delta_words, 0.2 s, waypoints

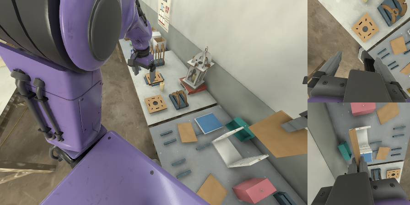R 465 332 136, 0 100 0, -94 0 -34, 10. L -51 362 429, 0 100 0, 83 0 -55, 94. Base. Camera 688, 0 82 58, 100 0 0

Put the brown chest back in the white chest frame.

R left 1 up 1 near 1 tipaway 0 close 10 L left 2 near 1 tipaway 0 B526500486
